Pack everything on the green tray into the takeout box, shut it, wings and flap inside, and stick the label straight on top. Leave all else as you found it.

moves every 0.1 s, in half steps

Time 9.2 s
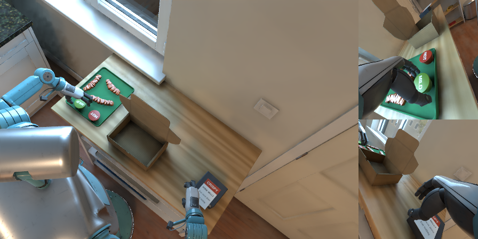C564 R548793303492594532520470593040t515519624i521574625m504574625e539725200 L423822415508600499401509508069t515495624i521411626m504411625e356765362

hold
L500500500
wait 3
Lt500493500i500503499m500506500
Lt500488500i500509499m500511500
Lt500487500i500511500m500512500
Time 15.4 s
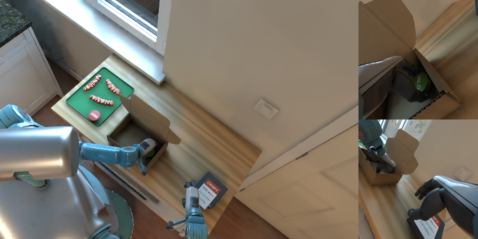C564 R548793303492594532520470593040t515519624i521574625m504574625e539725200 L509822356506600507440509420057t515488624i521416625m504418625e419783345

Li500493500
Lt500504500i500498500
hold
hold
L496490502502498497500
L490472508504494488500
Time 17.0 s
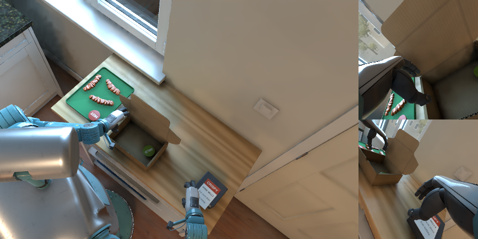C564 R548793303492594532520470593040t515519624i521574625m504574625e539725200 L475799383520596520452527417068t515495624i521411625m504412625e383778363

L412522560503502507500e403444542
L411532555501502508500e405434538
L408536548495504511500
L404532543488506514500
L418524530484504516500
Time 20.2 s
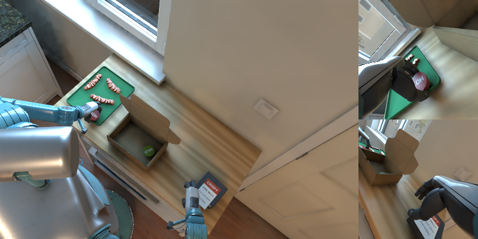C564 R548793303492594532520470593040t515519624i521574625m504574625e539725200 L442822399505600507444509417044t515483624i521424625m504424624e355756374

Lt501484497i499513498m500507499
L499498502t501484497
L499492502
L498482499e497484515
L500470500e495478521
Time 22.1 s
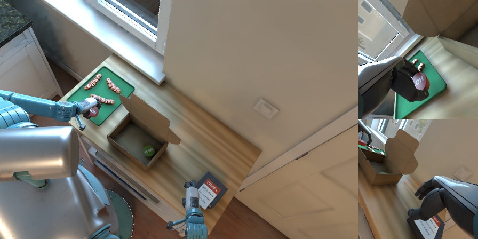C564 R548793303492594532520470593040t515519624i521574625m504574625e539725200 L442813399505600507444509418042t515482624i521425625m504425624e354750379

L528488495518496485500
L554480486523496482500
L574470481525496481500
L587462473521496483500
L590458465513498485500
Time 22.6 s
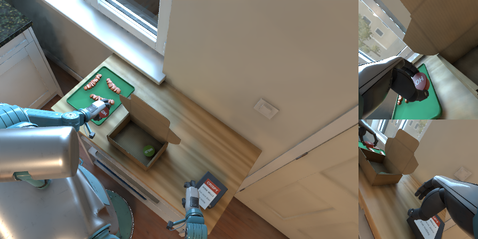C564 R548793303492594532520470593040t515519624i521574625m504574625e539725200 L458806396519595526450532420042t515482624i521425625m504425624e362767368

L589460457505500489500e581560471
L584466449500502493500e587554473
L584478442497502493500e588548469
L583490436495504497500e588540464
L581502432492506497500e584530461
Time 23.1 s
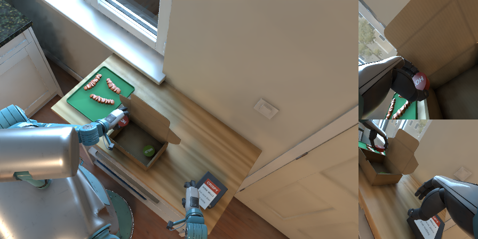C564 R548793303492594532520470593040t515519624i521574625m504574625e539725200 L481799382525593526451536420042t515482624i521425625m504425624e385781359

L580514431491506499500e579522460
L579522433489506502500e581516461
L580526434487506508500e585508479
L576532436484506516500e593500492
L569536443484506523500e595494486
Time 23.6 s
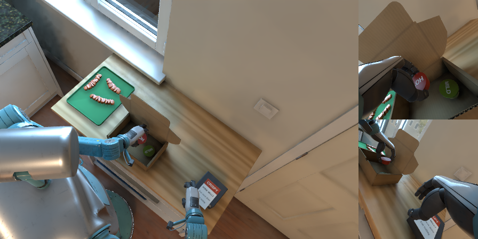C564 R548793303492594532520470593040t515519624i521574625m504574625e539725200 L502805363521597515446524420042t515482624i521425625m504425624e409784351

L553532459486506524500e579492482
L533528474487506522500
L514530488492504514500
L502532497
L499526502
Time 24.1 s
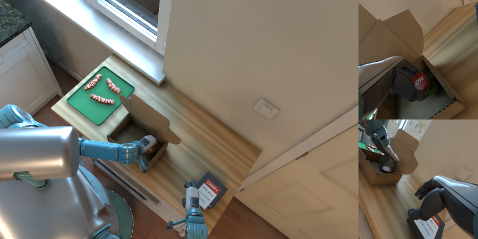C564 R548793303492594532520470593040t515519624i521574625m504574625e539725200 L509814356505600507440508420042t515482624i521425625m504425624e421783348

L499518502
L500510500
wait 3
Lt501493499i500506499m500503499
Lt501500500i500501500m500501500
Lt500501500i500499500m500499500
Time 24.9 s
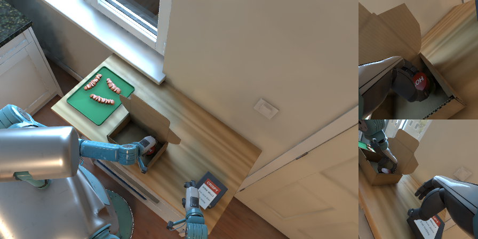C564 R548793303492594532520470593040t515519624i521574625m504574625e539725200 L509816357506600507440509420043t515483624i521425625m504426624e420783348

Lt500501500i500498500m500498500
Lt500501500i500498500m500497500
Lt500502500i500497500m500497500
Lt500508500i500491500m500491500
Lt500510500i500490500m500490500
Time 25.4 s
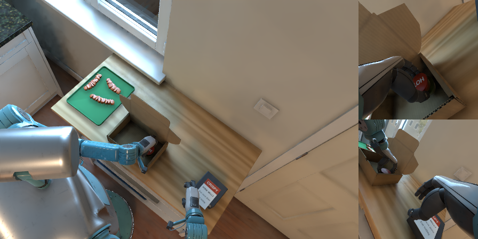C564 R548793303492594532520470593040t515519624i521574625m504574625e539725200 L509816357506600507440509420052t515487624i521420625m503420625e420783348

Li500492500
hold
Lm501498501
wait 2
Lt500500501
L497496500500500497500
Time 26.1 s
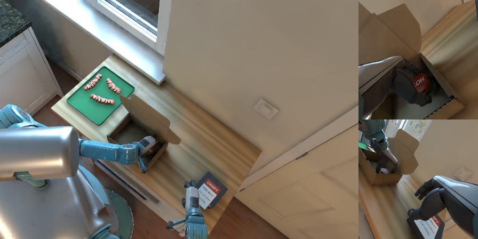C564 R548793303492594532520470593040t515519624i521574625m504574625e539725200 L509816357506600507440509420069t515495624i521412625m504412625e420783348

L492486504502502490500
L483474510504506481500
L472464519505510472500
L459460527507512466500
L448460537508512464500e394490550
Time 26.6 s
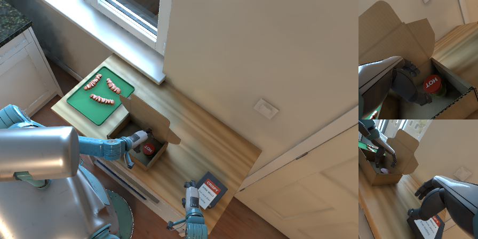C564 R548793303492594532520470593040t515519624i521574625m504574625e539725200 L503808361529595509438526426068t515495625i521412625m504412625e406784353

L436462546508512464500
L427464556510512465500
L418470562512512469500
L413476566513510475500
L413482566513506482500e388428539
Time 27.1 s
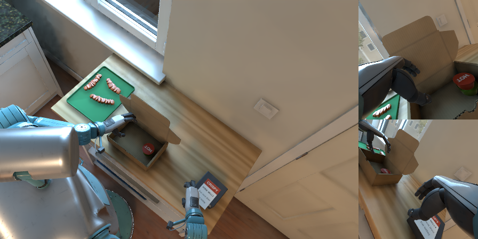C564 R548793303492594532520470593040t515519624i521574625m504574625e539725200 L483799377555583514441549436068t515495625i521412625m504412625e373773366

L413490566512504489500e404424533
L416498568511502495500e418426526
L419504570512500501500e434428522
L428510579510498507500
L440514590508496513500
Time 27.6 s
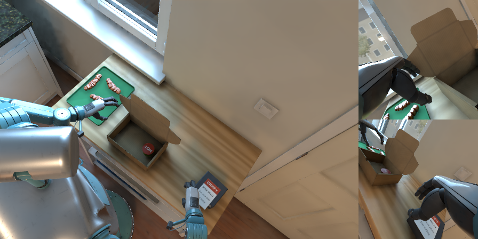C564 R548793303492594532520470593040t515519624i521574625m504574625e539725200 L462799397555581521441555441068t515495625i521412625m504412625e353753374

L457518600506496516500
L476518605504496522500
L490520608501498527500
L499520609495498531500
L504520606490498532500
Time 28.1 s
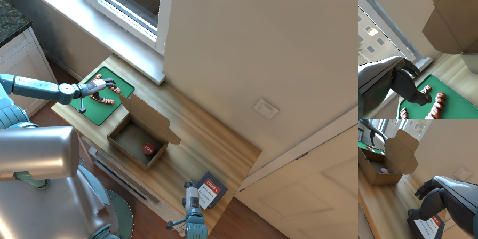C564 R548793303492594532520470593040t515519624i521574625m504574625e539725200 L457805425535591521431540440068t515495625i521412625m504412625e357741389

L506518597486498534500
L508518583484500533500
L508516569481500531500
L510512548481500528500
L508508527485500521500
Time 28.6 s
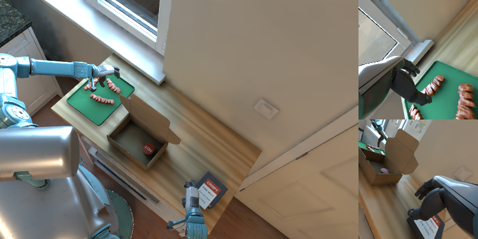C564 R548793303492594532520470593040t515519624i521574625m504574625e539725200 L458810443508599507424510436068t515495625i521412625m504412625e372736401

L505504511489500512500
L502502504
L502500501499500502500
hold
hold
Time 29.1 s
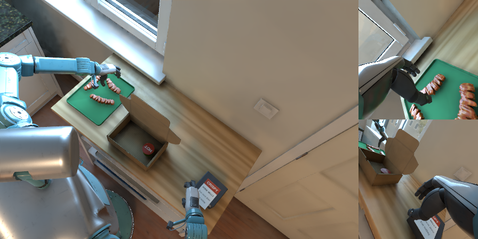C564 R548793303492594532520470593040t515519624i521574625m504574625e539725200 L458810444504600503423505436068t515495625i521412625m504412625e375736403

L503522500500498500500t500497500i500505500m500505500
L506544499500496500500t500491500
L506548499500496500500i500505500m500505500
L503540500501496498500t500497500i500505500m500505500
L501534498t500498500
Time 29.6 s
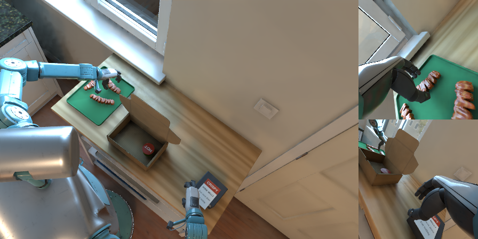C564 R548793303492594532520470593040t515519624i521574625m504574625e539725200 L459820443504600503425505434054t515488625i521419625m504418626e378742401

L500530500t500498499m500501499
L500518500t500500499m500501500
Lt500498500i500503500m500502500
Lt500493500i500506500m500504500
Lt500499500i501500500m500501500
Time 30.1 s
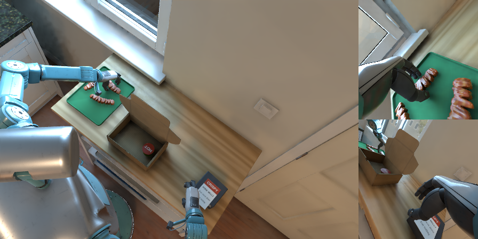C564 R548793303492594532520470593040t515519624i521574625m504574625e539725200 L459823443504600504425506434045t515483624i521424625m505422625e379744400

Lt500499500i500502500m500502500
Lt500495500i500506500m500507500
Lt500489500i500512500m500512500
Lt500489500i500512500m500512500
Lt500489500i500505500m500507500
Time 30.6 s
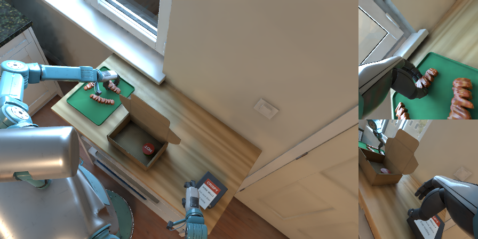C564 R548793303492594532520470593040t515519624i521574625m504574625e539725200 L459823443504600504426506434029t515477625i521433626m505432626e379744400

Lt500499499i500502499m500500499
Lt500495499i500504499m500501499
Lt501490497i499507498m500503498
Lt501488497i499508498
L500494500499500502500t501487497i500509498m500505499
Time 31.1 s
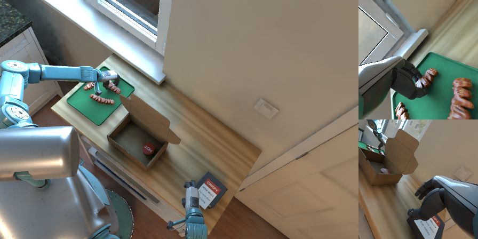C564 R548793303492594532520470593040t515519624i521574625m504574625e539725200 L459823443504600503426505433028t515476624i521433625m505433625e379744400

L500486500i500509498
L502472501
L500464500
L500462500e490474508
L500466500
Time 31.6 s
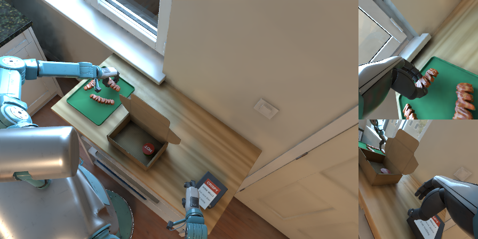C564 R548793303492594532520470593040t515519624i521574625m504574625e539725200 L459815443504600503426505433027t515476624i521434625m505433625e377740402

L499478502
L500490500
hold
hold
hold
L499496492509498494500
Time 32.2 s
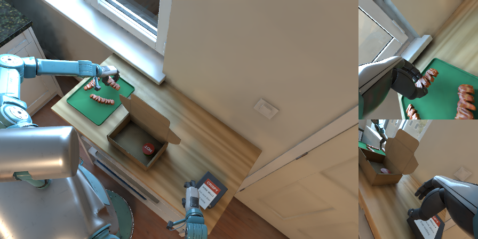C564 R548793303492594532520470593040t515519624i521574625m504574625e539725200 L459813443504600503425505433027t515476624i521434625m505433625e377738402

L498492482518496488500
L495490465524496483500
L495486448527494479500
L496484429528494478500
L497480413526492477500
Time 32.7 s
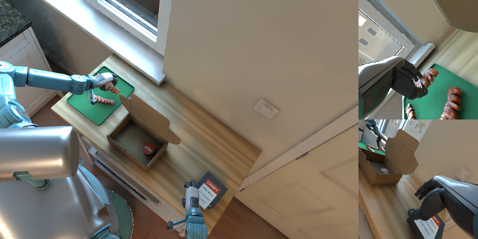C564 R548793303492594532520470593040t515519624i521574625m504574625e539725200 L459810433518595524431530434027t515476624i521434625m505433625e367742396

L499480400522492479500
L503480395517492480500e482538463
L512480396511492484500e495544465
L522480398507492490500
L539480403502492494500
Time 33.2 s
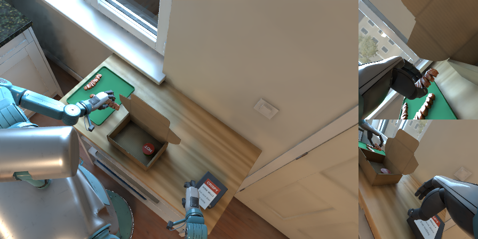C564 R548793303492594532520470593040t515519624i521574625m504574625e539725200 L461804407531587539442549435027t515476624i521434625m505433625e363753386

L553482410500494497500
L566484419497496500500
L574486425495496504500e583574458
L581494430493498507500e598566461
L584508439491500509500e600556458
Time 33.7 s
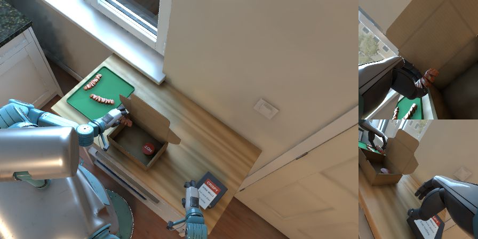C564 R548793303492594532520470593040t515519624i521574625m504574625e539725200 L478800385528589537445546430027t515476624i521434625m505433625e381773373

L578534452491500506500e586542457
L567558467493498503500e568528462
L546570483e541518473
L524570497496498499500e520510482
L509558501e507504490
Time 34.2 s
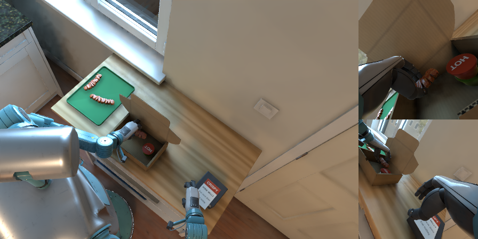C564 R548793303492594532520470593040t515519624i521574625m504574625e539725200 L493815378524591533445541427027t515476624i521434625m505433625e397780365

L502542501
L500528500
L500518500
L499508502
hold
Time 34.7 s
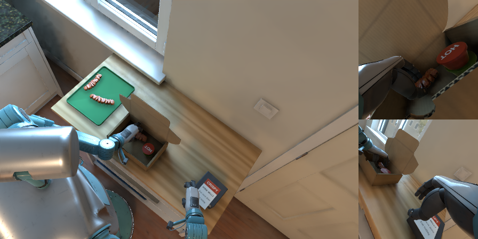C564 R548793303492594532520470593040t515519624i521574625m504574625e539725200 L494822378524591532445540427027t515476624i521434625m505433625e397781363

hold
L500502500
Lt501491498i500506498m500503499
Lt500497500i500502500m500501500
Lt500501500i500499500m500499500
Lt500502500i500499500m500499500
Lt500503500i500499500m500498500
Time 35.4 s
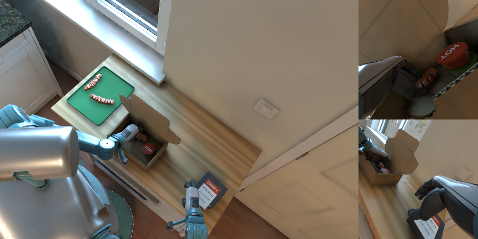C564 R548793303492594532520470593040t515519624i521574625m504574625e539725200 L494822378524591532445540427030t515476624i521431626m504431626e397781363

Lt500504500i500498500m500498500
Lt500507500i500493499m500494499
Lt500510500i500492499m500494499
Lt500510501i500495500
Lt500510500m500498500
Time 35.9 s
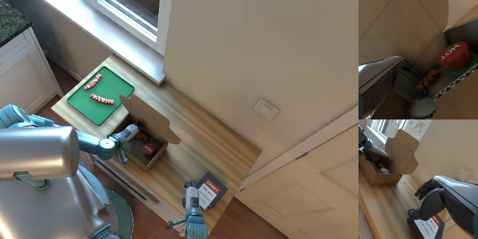C564 R548793303492594532520470593040t515519624i521574625m504574625e539725200 L494822378525591532445540427040t515479624i521424625m504425625e397781363

L497500498t500510501
L487484494500496503500t500511501
L477462491498490506500
L462438498497484508500t500501500
L448426508496480509500t500494500e488498504
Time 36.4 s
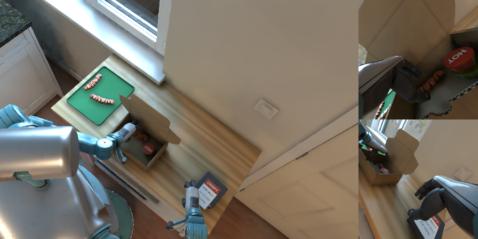C564 R548793303492594532520470593040t515519624i521574625m504574625e539725200 L489814377519593532449538423050t515489625i521424626m504424625e396781362

L438426525497478508500e482494515
L434436542499478504500t500495500
L431458557503482502500
L430480568504486501500
L430502576503490500500e429462538
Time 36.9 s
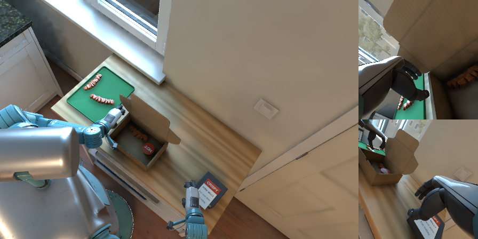C564 R548793303492594532520470593040t515519624i521574625m504574625e539725200 L471801389511593535461536415044t515483625i521424626m504424625e385777368

L433518578501494498500e424452542
L438524581498498499500e426442543
L440522585493502500500e431434547
L444522588483504503500e439424552
L449522587477506506500e452420554
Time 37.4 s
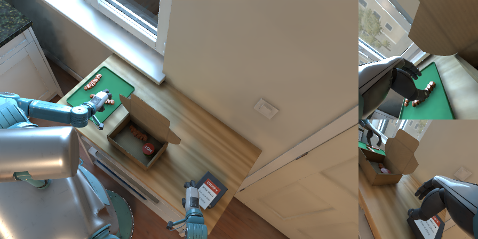C564 R548793303492594532520470593040t515519624i521574625m504574625e539725200 L455806410510595529461531413044t515483625i521424626m504424625e367761380

L460518575472508509500
L471516555470506511500
L484510533476504510500
L493506517484502506500
L497504508491502503500
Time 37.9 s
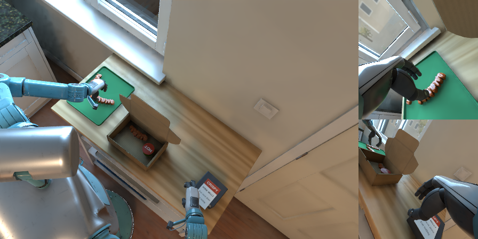C564 R548793303492594532520470593040t515519624i521574625m504574625e539725200 L448810423503600507456508411044t515483625i521424626m504424625e364748390

hold
L498500499499500502500
hold
L500500500
hold
L500504500t500503500i500497500m500497501
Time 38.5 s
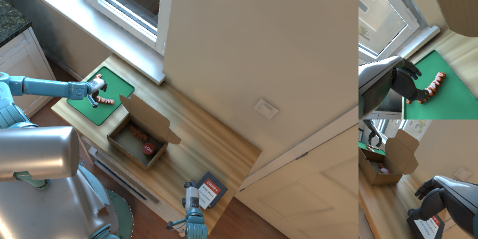C564 R548793303492594532520470593040t515519624i521574625m504574625e539725200 L447810423502600505455506411044t515483625i521424626m504424625e364748390

L502522497500496500500
L503542495500494500500m500497500
L505546496500494500500
L504540498500496500500
L501534498
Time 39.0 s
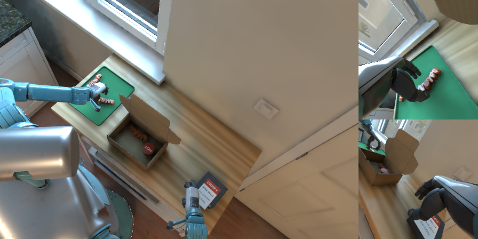C564 R548793303492594532520470593040t515519624i521574625m504574625e539725200 L448819422502600505459505409049t515485625i521421626m504421625e366754387

L500530500
L500520500
hold
hold
Lt500496500i500503500m500503500
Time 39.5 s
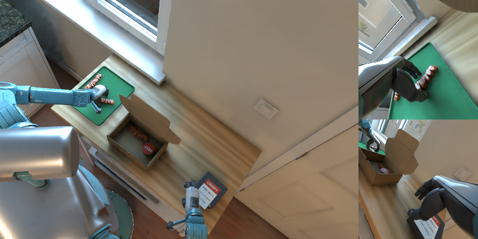C564 R548793303492594532520470593040t515519624i521574625m504574625e539725200 L448823422502600505459506409049t515485625i521421626m504421625e367757385

Lt500491500i500509500m500508500
Lt500487500i500512500m500512500
Lt500488500i500513500m500512500
Lt500498500i500502500m500502500
Lt500496499i499504499m500500499
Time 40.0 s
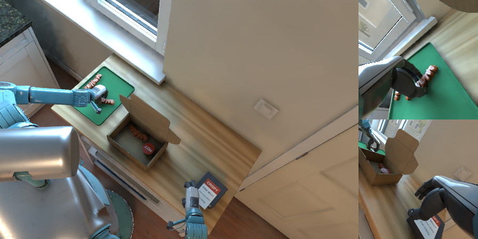C564 R548793303492594532520470593040t515519624i521574625m504574625e539725200 L448823422502600505459506409028t515475625i522432626m504432625e367756385

Lt501491497i499506498m500500499
L500500500t501489497i499508498m500503499
L500498500i500508498
L500492500t501490498i500509498m500503500
L500486500
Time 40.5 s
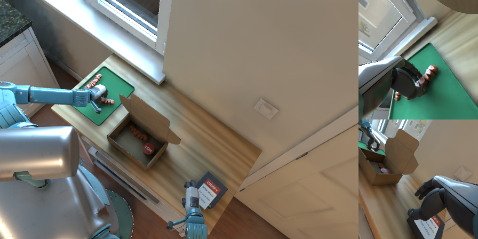C564 R548793303492594532520470593040t515519624i521574625m504574625e539725200 L448823422502600505459506409024t515472624i521433626m504433625e367756385

L500474500i500509498
L500464500
L500462500
L500468500
L500480500
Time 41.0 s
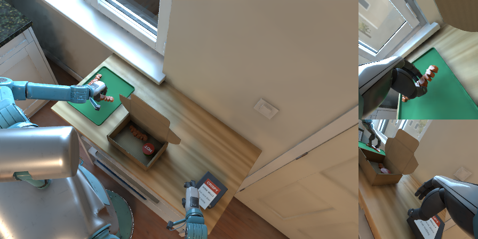C564 R548793303492594532520470593040t515519624i521574625m504574625e539725200 L448814422502600505459506409024t515473624i522434626m504434625e365753388

L500490500
L499496502
hold
hold
hold
L502494490511500495500e493500495
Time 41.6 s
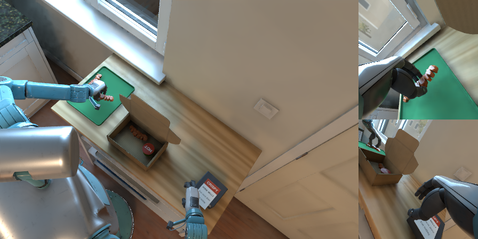C564 R548793303492594532520470593040t515519624i521574625m504574625e539725200 L448814422502600505459506409024t515473624i522434626m504434625e365752388

L505488479521502490500
L511484459528502488500
L521480442532502486500
L535476425532504486500
L547472416528504488500
